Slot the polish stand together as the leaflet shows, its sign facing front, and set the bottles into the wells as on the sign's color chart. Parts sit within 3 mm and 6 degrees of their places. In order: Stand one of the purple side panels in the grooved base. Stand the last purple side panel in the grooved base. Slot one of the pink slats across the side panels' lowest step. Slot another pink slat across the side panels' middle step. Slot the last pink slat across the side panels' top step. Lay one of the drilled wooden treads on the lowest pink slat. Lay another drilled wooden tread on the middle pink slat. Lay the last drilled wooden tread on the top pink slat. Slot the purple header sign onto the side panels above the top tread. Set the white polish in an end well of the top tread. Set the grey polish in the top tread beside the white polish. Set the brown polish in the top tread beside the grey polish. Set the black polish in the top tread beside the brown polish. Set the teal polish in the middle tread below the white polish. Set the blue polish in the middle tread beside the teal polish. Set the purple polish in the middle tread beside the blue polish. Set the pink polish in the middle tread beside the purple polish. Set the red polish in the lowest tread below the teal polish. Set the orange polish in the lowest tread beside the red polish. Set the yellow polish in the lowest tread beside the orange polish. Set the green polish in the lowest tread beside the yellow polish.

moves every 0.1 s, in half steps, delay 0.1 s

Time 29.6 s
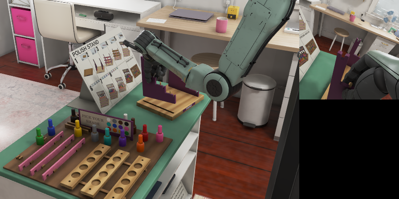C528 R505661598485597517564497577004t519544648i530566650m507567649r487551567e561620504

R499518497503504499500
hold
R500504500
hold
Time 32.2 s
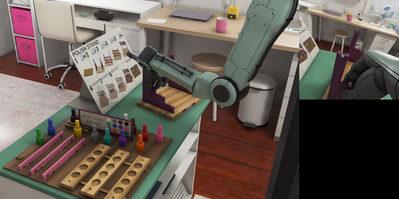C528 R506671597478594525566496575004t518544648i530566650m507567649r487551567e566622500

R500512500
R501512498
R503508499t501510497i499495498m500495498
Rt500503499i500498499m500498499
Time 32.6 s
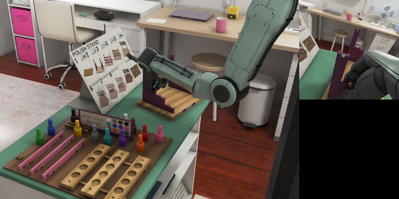C528 R506672596478594525566496575004t518544648i530566650m507567649r487551567e566622499

R500506500t500499500i500501500m500501500
hold
R500504500i500501500m500501500
Rt500499500i500501500m500501500
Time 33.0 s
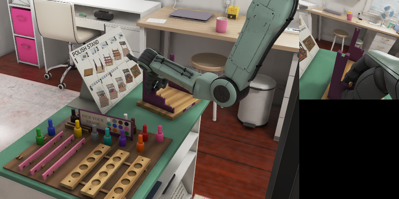C528 R506673596478594525566496575007t518542648i530568650m508569649r487551567e566622499

Rt500497500i500503500m500503500
hold
Ri500503500r500499502
Rt501500500i500503500m500502500r500498506
R500500500r500499506
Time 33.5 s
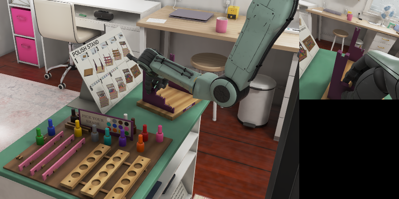C528 R506673596478594525566496575013t518539648i530571650m508572649r487551568e566623499

R503488497r500499507
R506474494r500499506
R509462493r500499505
R510458491
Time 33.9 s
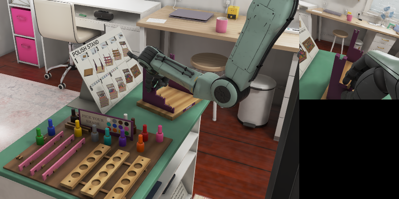C528 R507668596478594525566496575014t519540648i530573650m508573649r487549577e567623498

R504464489498496499500m501500500
R494474485499494497500r500500501
R481484476499488496500
R470492464499480496500
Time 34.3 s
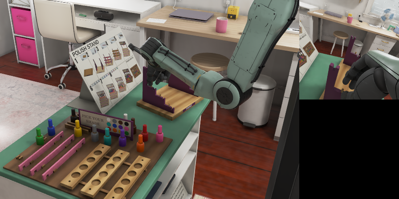C528 R507660592478595524563495577014t519540648i530573650m508573649r487549579e568623497

R458498449500472494500
R450502436501464492500
R443504427501460492500
R437506425501458492500
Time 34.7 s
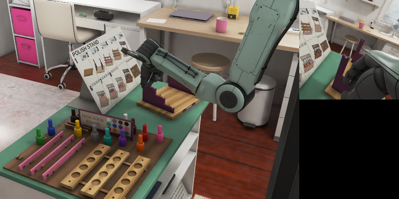C528 R499660582478596520546492588014t519540648i530573650m509573649r487549580e570624493

R436508423501456492500
R436508423503456492500
R435510420502458494500
R435512418502458494500
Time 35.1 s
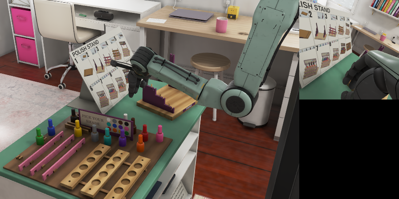C528 R484661565480597515514488598014t519540648i530573650m509573649r487549580e572625488

R435512420505456493500
R436512423506456494500
R436514421506456496500
R436514421504456495500
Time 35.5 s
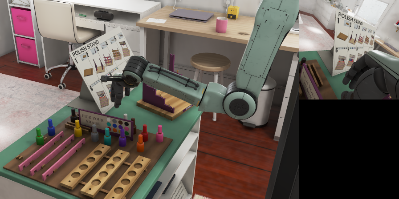C528 R470663546481597512481484597014t519540648i530573650m509573649r487549580e572625486

R436516421506458496500
R436520423507458498500
R436522423507458498500
R436522421507458498500
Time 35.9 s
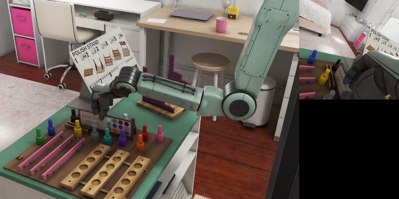C528 R456666529482598512450481584014t519540648i530573650m509573649r487549580e570625484

R438526421506458500500
R440530424506460500500
R442532429506462500500
R446532437506466502500
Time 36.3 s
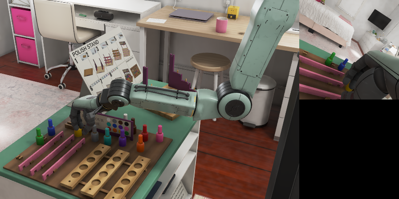C528 R442671511480597512426477563014t519540648i530573650m509573649r487549580e565624483

R458532449504472501500
R469530462502478501500
R481528476501486503500
R488524485499492502500
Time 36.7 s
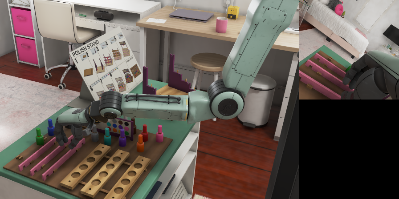C528 R432678499478597512414475544014t519540648i530573650m509573649r487549580e559622482

R496516494
R498506499
hold
hold
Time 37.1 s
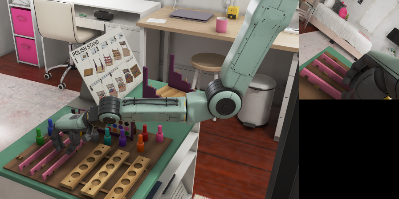C528 R431681497477597511413475541014t519540648i530573650m509573649r487549580e557622482

hold
R499514502
R499526502
R500530500
R500528500
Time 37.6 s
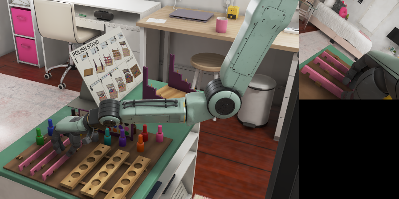C528 R431684498477597511413475541014t519540648i530573650m509573649r487549580e557622482

R500524500
R498518499
R498510499
R500506500
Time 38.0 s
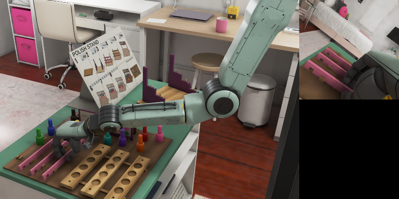C528 R430689498477597511413475541014t519540648i530573650m509573649r487549580e556621482

hold
Ri500499500m500499500
Rt500503500i500495500m500496500
hold
Ri500495500m500495500
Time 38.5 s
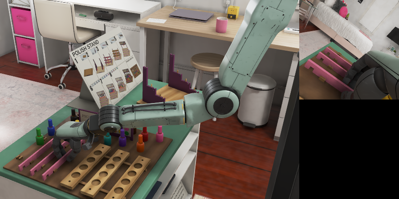C528 R431689498477597511413475541012t519540648i530572650m509572650r487549580e556621482

Rt500503500i500495500m500495500
Rt500503501i500495500m500495500
Rt500500501i500495500m500495500
R501502498t500502499i500498499m499499499
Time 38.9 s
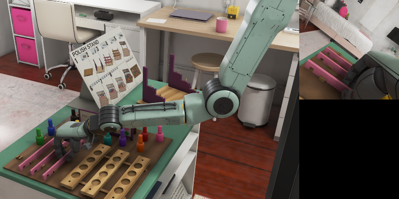C528 R431689498477597511413475541004t519543649i531566650m509566650r487549580e556621482

Rt501507497i499497498m499498498r500500498
Rt502513495i499496497m499496497r500500496
R500500500i499495498
R500490500i499494498m500494498r500500496
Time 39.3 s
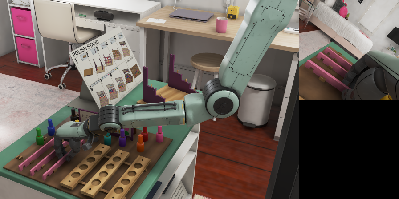C528 R431689497477597511413475541002t519544648i531565650m508566649r487549578e556621482

R500480500t501510497r500500497
R499468502r500500497
R502456505r500501497
R511444518503500499500
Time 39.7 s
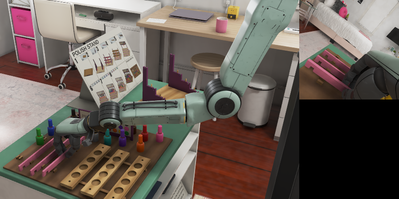C528 R431684498477597511413474541001t519544648i531565650m509565650r487549573e557622482

R521438531r500501497
R533440545501502496500
R545446560504502495500r500501497
R554458570
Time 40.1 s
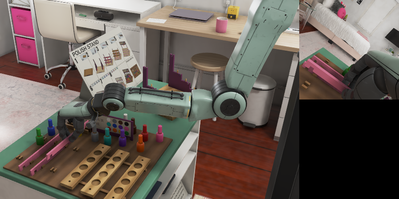C528 R435671504478597512413475542001t519544648i531565650m509565650r487550570e562623483

R562468572501502496500
R567478570499504496500r500501499
R569486569499504496500
R574492568499506496500
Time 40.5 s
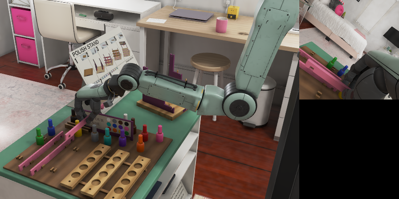C528 R451662521481597513413477543001t519544648i531565650m509565650r487551568e574625485

R576496567499506497500
R579500566499506497500
R579504566497506497500
R580506564497506497500
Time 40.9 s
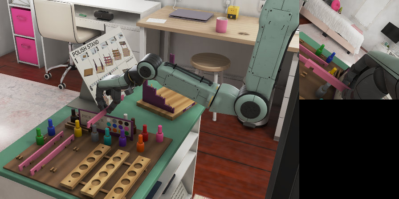C528 R466660534483598512414479546001t519544648i531565650m509565650r487552567e582626483

R580508562497508497500
R580510562497508497500
R581510560499506497500
R581512560499506497500
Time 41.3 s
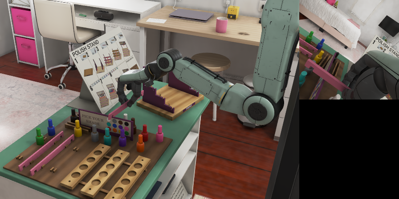C528 R487662550485598510416482551001t519544648i531565650m509565650r487552567e590626479

R578512561499508496500
R578510563499508496500
R578512563499506496500
R577514565499506496500
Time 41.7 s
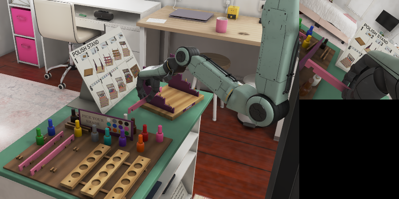C528 R502663562486599509418483555001t519544648i531565650m509565650r487552567e590626477

R577514565499506496500
R577516565498506495500
R574518566498506495500
R573520565499504496500
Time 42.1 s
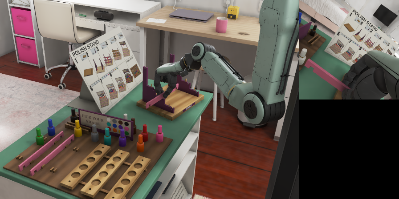C528 R522667578489599508420486559001t519544648i531565650m509565650r487552567e586626481

R571520565499504496500
R564522558499504496500
R556522551499504497500
R543522540499502497500
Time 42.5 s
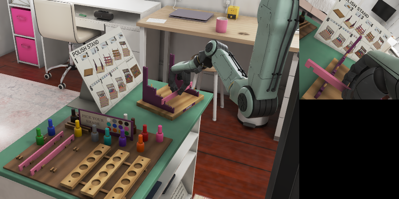C528 R536670590491599507422488561001t519544648i531565650m509565650r487552567e585626487

R534524531499502497500
R521524520
R513522511
R507514505
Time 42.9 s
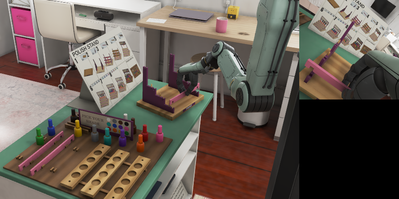C528 R544675597491599506422490562001t519544648i531565650m509565650r487552567e585625493

hold
R500502500501500498500
hold
hold
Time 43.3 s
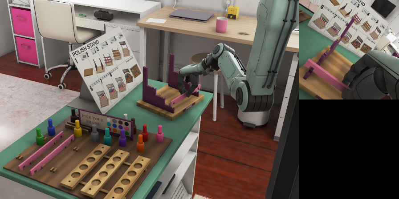C528 R545677598492600506422490562001t519544648i531565650m509565650r487552567e585625494

R496504499
R496508499503502499500
R496510499
R497510501503500499500
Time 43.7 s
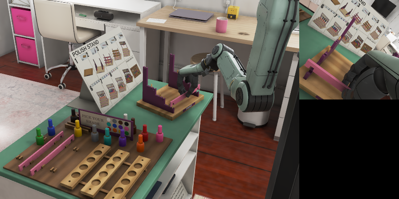C528 R544678598493599507423490563001t519544648i531565650m509565650r487552567e585625493

R499512502503500499500
R500514500
R500516500
R500516500
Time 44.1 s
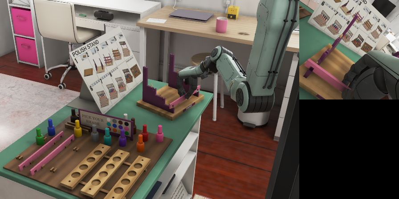C528 R544680598494599508423490563001t519544648i531565650m509565650r487552567e585625493

R500514500
R500512500
R500512500
R500512500
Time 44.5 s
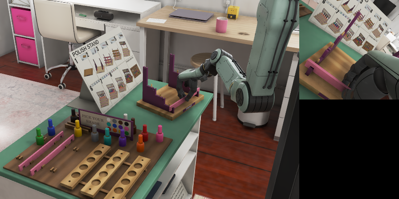C528 R544683598494599508423490563001t519544648i531565650m509565650r487552567e585625493

hold
hold
hold
R500506500
R500512500
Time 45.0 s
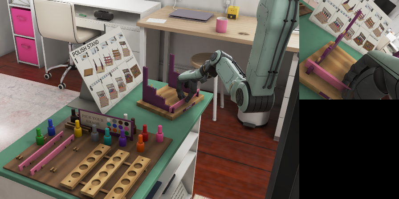C528 R544684598494599509423490563001t519544648i531564650m509565650r487552567e585625493

R500510500
R500508500t501509498i499496499m499496498
Rt500503499i500499499m500499499
Rt500499500i500501500m500501500
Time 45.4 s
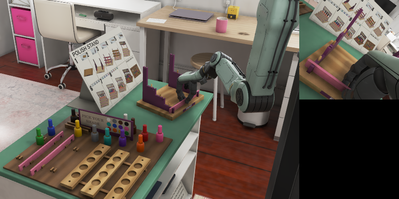C528 R544685598494599509423490563002t519544648i531565650m508565650r487552567e585625493

hold
Rt500499500i500501500m500501500
Rt500499500i500501500m500501500
Rt500497500i500503500m500503500
hold
Ri500504500m500504500r500499503
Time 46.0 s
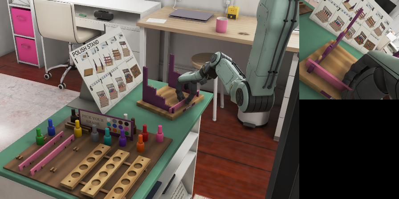C528 R544686598494599508423490563006t519541648i531567650m509567650r487552567e585625493

Rt501500500m500503500r500498507
R500500500i500503500m500503500r500497508
R500488500t500500501i500503500m500503500r500498508
R500474500t500499500
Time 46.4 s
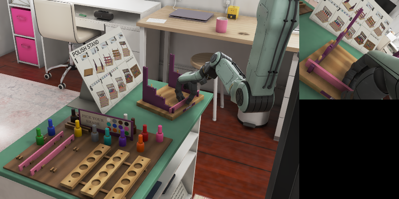C528 R544686598494599509423490563012t520540648i531571650m509571650r487549574e585625493

R497468497r500500503
R492466493r500500502
R482468485
R469472474499498502500
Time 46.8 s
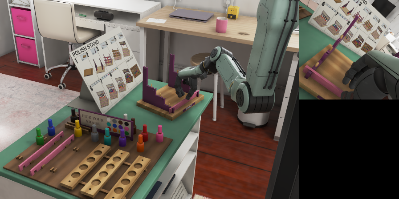C528 R542677597494599509423490563015t520539648i531573650m509573650r487548579e585626491

R452472462501496503500
R438472453501496503500
R430474446501496503500
R424476440501496503500
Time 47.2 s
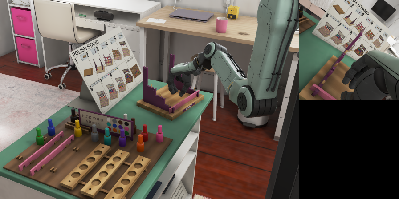C528 R533671589492599509422488561015t520539648i531573650m509574650r487548580e585626486

R422480439501494504500
R421484441501494504500
R422488439501496504500
R420488438501496504500
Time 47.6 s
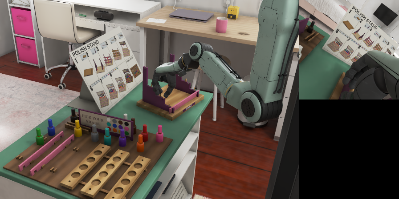C528 R513666574490599510420486558015t520539648i531573650m509574650r487548580e587626480

R418492438501494504500
R418494438501494504500
R420498438501494504500
R420500438501494504500
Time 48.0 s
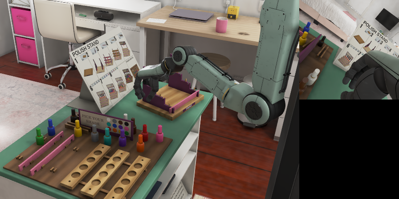C528 R497664562488599511418484555015t520539648i531573650m509574650r487548580e588626480

R420500438501496504500
R420502438501496504500
R420506438501494504500
R419506440499494504500
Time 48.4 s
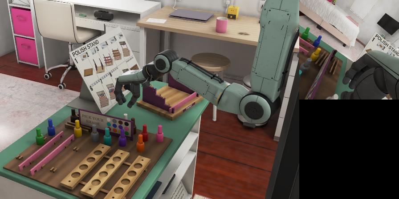C528 R479664548486598512417482552015t520539648i531573650m509574650r487548580e585626482

R420506438499494504500
R420508438501494504500
R420512438501494504500
R420516438501496504500
